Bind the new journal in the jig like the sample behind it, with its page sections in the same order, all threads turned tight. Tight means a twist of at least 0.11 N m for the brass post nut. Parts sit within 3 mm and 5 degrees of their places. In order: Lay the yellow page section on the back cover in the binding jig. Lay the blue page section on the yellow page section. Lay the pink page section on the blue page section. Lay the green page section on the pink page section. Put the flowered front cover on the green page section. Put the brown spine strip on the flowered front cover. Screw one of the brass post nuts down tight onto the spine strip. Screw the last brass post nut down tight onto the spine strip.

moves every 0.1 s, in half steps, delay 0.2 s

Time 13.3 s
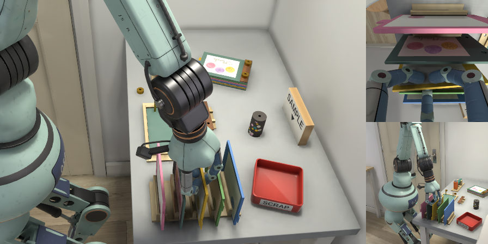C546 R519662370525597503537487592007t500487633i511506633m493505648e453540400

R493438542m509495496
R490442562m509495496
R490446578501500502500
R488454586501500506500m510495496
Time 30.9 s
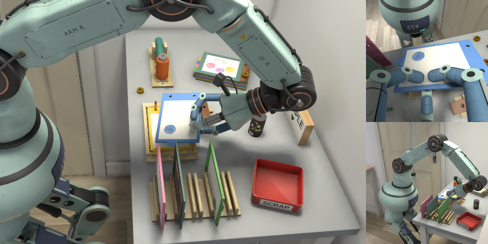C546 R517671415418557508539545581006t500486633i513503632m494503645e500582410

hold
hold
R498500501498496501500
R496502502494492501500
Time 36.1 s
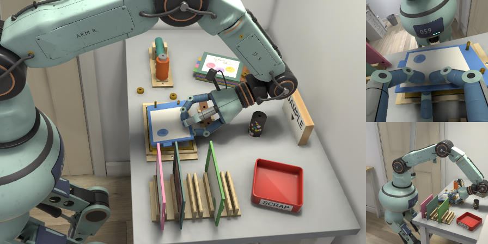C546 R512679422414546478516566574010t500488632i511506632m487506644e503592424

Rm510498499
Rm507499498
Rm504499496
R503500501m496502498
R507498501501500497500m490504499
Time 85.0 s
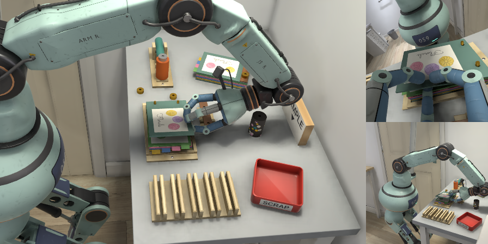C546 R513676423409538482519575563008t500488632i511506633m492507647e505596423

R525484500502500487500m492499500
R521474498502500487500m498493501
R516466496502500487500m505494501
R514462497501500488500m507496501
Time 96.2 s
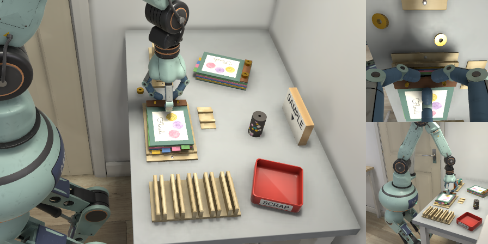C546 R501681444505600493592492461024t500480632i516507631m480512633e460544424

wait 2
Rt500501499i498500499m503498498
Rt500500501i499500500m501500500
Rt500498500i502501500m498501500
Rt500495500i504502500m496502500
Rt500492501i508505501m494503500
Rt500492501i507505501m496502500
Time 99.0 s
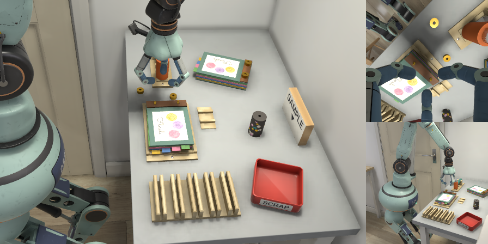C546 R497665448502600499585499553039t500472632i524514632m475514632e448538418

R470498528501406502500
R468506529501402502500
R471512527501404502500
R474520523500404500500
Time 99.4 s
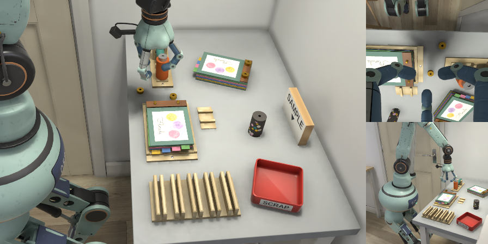C546 R490663454501600500528500596039t500472632i524514632m475514632e444537417

R478530519500404500500
R482536517501406502500
R485538515501410502500
R488536511500418500500
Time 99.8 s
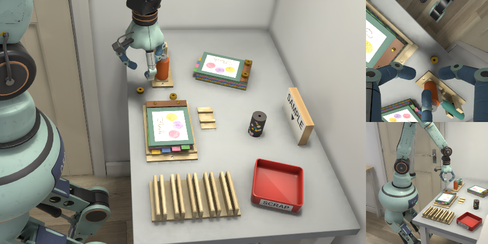C546 R485668459500600500455501590039t500472632i524514632m475514632e446537420

R490530510500432500500
R492520507500456500500
R495510503502476499500
R498504501
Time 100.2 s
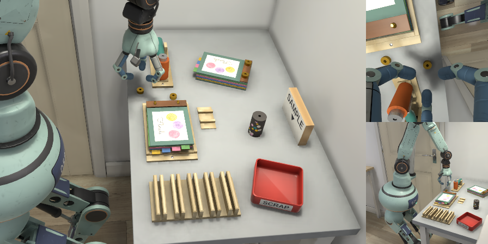C546 R482675462500600499414501552039t500472632i524514632m475514632e450540426

hold
hold
R500506500t500502500i497499499m503499499
R500516500t500509496i489493494m512494494
R499528503499500503500t500503499i496498498m504498498
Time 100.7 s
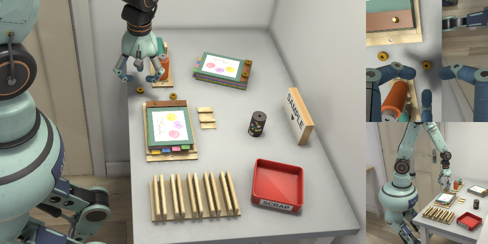C546 R482676462501600500411501546039t500472632i524514632m475514632e451541427

R500538504t500509496i488493493m512493493
R501540502t500499501i499500501m501499501
R500538500t500505498i492495497m508495497
R498532501t500496503i507504505m493504505
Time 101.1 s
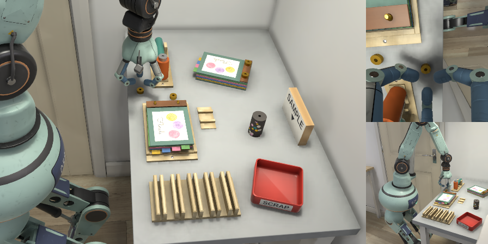C546 R482682463499600500411500546023t500479630i516509628m484510628e455543430

R500524500
R499514498
R500508500i504502502
Rm499501501
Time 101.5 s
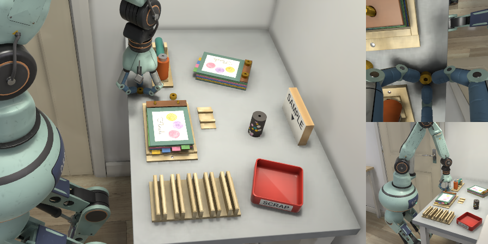C546 R482689463499600500411500546024t500478631i517510631m483510631e460547435

Rt500499501
hold
Rm499501501
Rt500504501i497498501m503498501
hold
Rt500504501i496498501m503498501
Rt500504500i496498500m504498500
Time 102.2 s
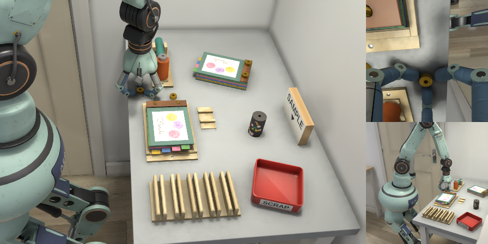C546 R482690463500600500411500546028t500478632i519511632m481511632e461548435

Ri496498500m504498500
Rt500503500i496498500m504498500
Rt500503500i496498500m504498500
Rt500499499i499499499m501499499
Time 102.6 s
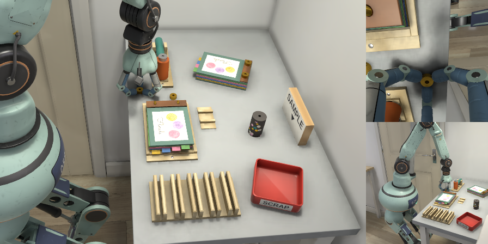C546 R482690463500600500411500546018t500483632i515508632m485509632e461548435

Rt500501498i496498497m503498497
hold
Rt500503499m504498498
hold
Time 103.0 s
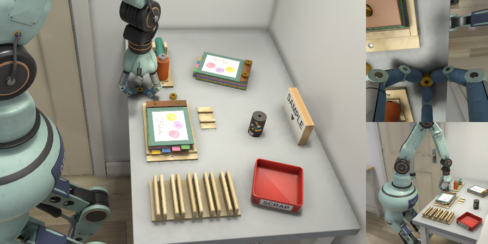C546 R482690463500600500411500546016t500483632i514508632m487508632e461548435

hold
R500498500
R500494500
R501482497500498500500
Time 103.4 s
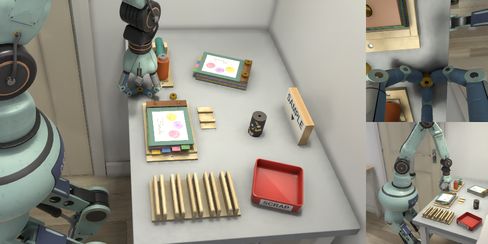C546 R482690463500600500411500546015t500484631i513507631m487508631e461548435

R502470495500492500500
R507448487500480500500
R511430478500468500500
R515418474500460500500
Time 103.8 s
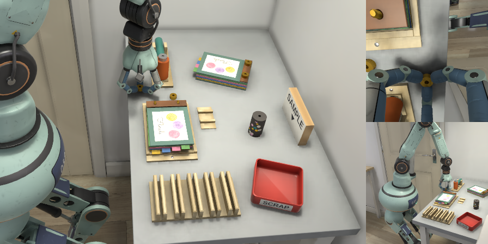C546 R482686462500600500410500543015t500484632i513507632m487508632e458546433

R516418471500458500500
R523428458501456502500
R528450446499456503500
R528490446498458501500
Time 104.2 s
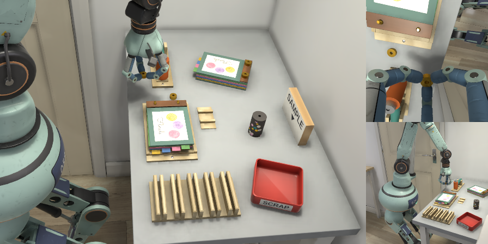C546 R485669457500600500401500517015t500484632i513507632m487508632e447538421

R524526455499464498500
R517540468500472500500
R511540478500478500500
R506530485499486498500
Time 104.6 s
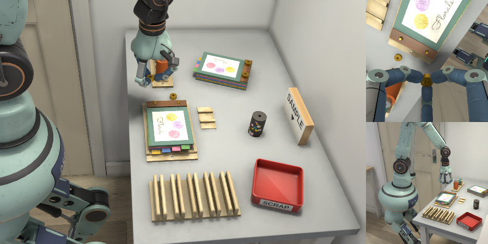C546 R490665447499600500401499489015t500484632i513507632m487508632e444536416

R503518494499492498500
R503508496
R502502499500498500500
R500500500
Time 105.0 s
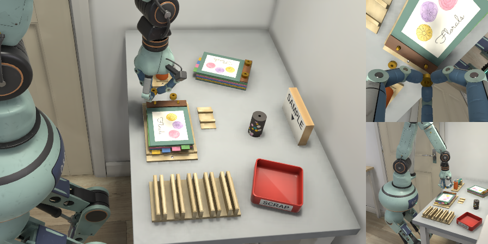C546 R492673442500600500403500474015t500484632i513507632m487508632e450538418

hold
hold
R500506500
R502512499
R504520498i497497499
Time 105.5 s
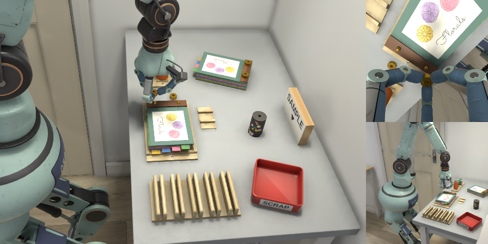C546 R492673442500600500404500473015t500484632i513507632m487508632e450539418

R505524497
R504522498
R502516499
R500512500
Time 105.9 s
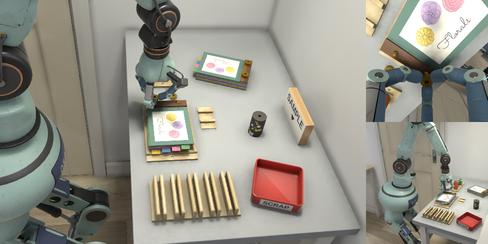C546 R493677442500600500404500474015t500484632i514507632m487508632e454540420

R500508500
Rt500502499i497499498m502498499
Ri496499498
hold
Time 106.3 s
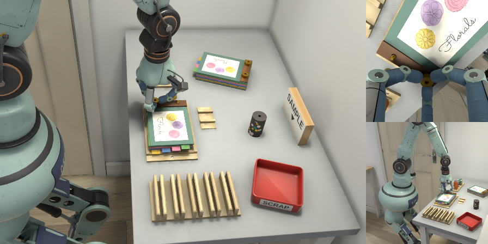C546 R493680441500600500404500473015t500484632i514507632m487508632e456542421

Rm503497498
R498502501500504500500t500503498i495498497m504497497
R498502501500516500500t500504498i494497497m505496497
R500502500500534500500i494497496
R500502500498568501500
R500502500498600501500
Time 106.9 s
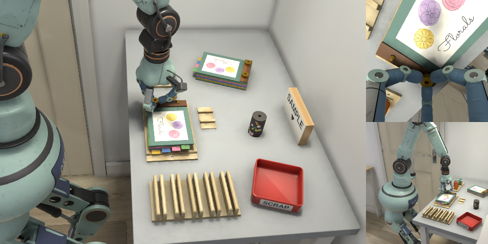C546 R493680441500600500402500479014t500484631i513507632m488507631e456542421

R500502500499614498500i494497497
R500502500499616498500
R500500500500618500500
R500502500498614501500
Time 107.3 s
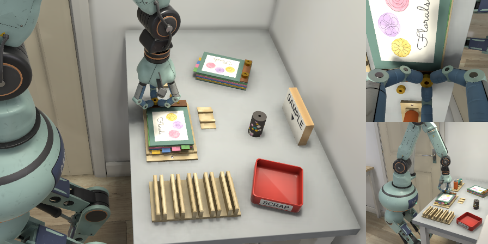C546 R493680441500600500410500543014t500484631i513507631m487507631e456542421

R499502498498616501500
R499502498499614498500
R499502498499618498500
R499502498500614500500
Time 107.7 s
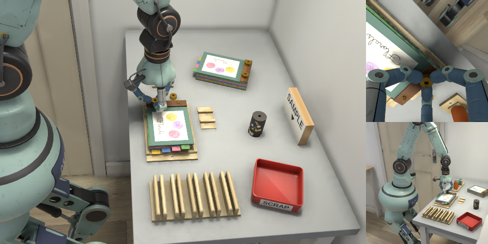C546 R493680441500600500475500597014t500484631i513507631m487507632e456542421

R499502498500614500500
R497502499500616500500
R497502499500614500500
R497502499498616501500
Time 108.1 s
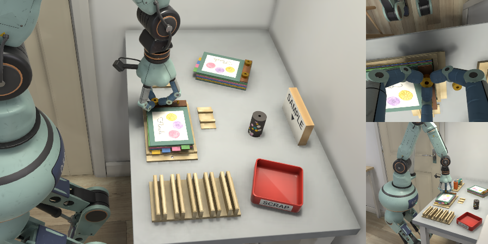C546 R494680441500600500560500580014t500484631i513507632m487507632e456542421

R497502499498614501500
R497502499500614500500
R497502499499616498500
R496502500499618498500
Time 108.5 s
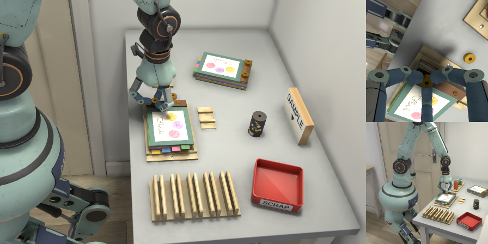C546 R494680441500600500600500506014t500485631i513507632m487507632e456542421

R496502500500614500500
R498502501498616501500i494497497m506495496
R498502501498616501500
R498502501499616498500
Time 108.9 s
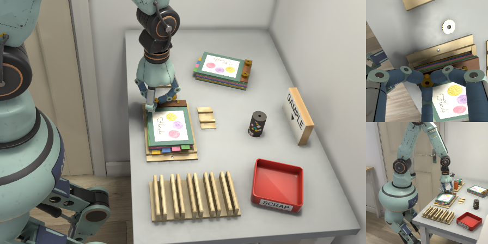C546 R493680441500600500568500427014t500485631i513507632m487508632e456542421

R498502501499616498500
R498502501500614500500
R498502501498614501500
R499502503497608499500
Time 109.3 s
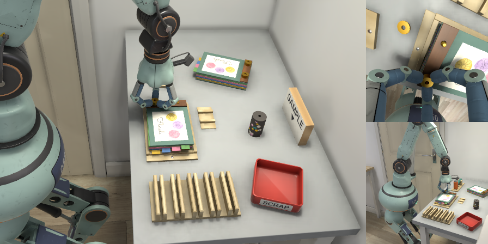C546 R493680441500600500487500401014t500485631i513507632m488507631e456542421

R499502503499566498500
hold
R500502500500504500500
hold
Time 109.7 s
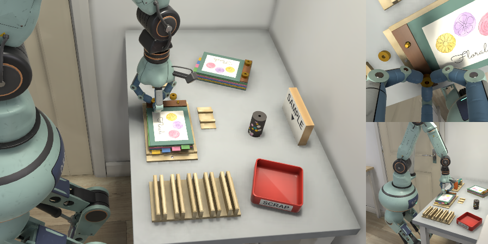C546 R493680441500600500425500434014t500485631i514507632m488507631e456542421

Rt500503499i495498498m504497498
R498500501500496500500t500501499i498499499m501499499
R498500501500486500500t500499500i501500500m499500500
R500500500501448502500t500497500i503502500m497502500
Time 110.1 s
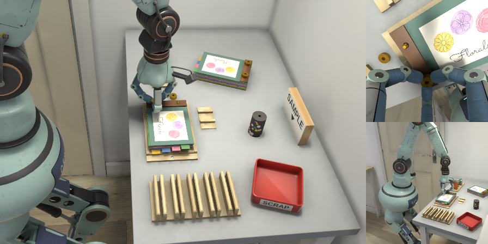C546 R493680441500600500423500436014t500484631i513507632m488507631e456542421

R500500500501408502500t500497500
R500500500500392500500
R500500500500390500500m498501500
R500500500501390502500i501501500
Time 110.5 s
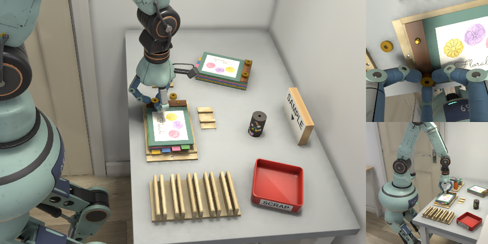C546 R493680441499600500453500412019t500481632i516508632m485508632e456542421

R500500500503392501500t500499501m498501501
R500500500503392501500
R500500500500390500500
R500500500500390500500
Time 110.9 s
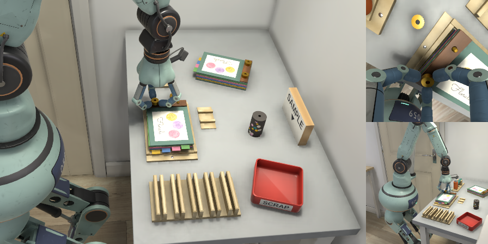C546 R493680441499600500534500406023t500480632i517509632m484509632e456542421

R500500500503392501500
R500500500503390501500
R500500500500390500500
R500500500500390500500
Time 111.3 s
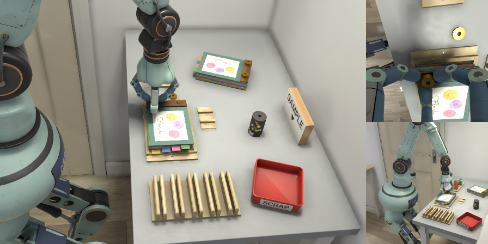C546 R493680441500600500593500462024t500480632i517510632m483510632e456542421

R500500500501390502500
R502500499501390502500
R502500499500390500500
R500500500500390500500
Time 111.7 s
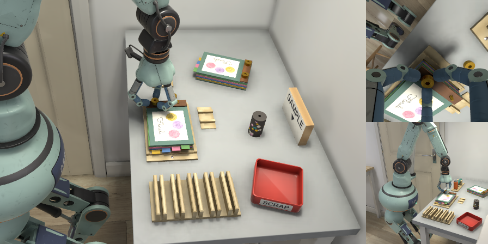C546 R493680441500600500594500534024t500480632i517510632m483510632e456542421

R500500500501388502500
R500500500501390502500
R500500500503390501500
R501500502502390499500
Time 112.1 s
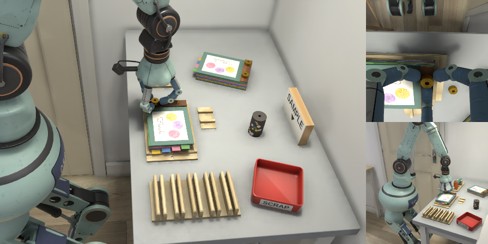C546 R493680441500600499527501596024t500480632i517510632m483510632e456542421

R500500500500390500500
R500500500500388500500
R500500500501392502500
R500500500501392502500
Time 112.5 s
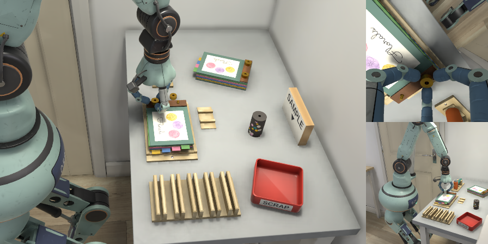C546 R493680441500600500446500584024t500480632i517510632m483510632e456542421

R500500500502388499500
R501500502502390499500
R498500501501398502500
R500500500501438502500
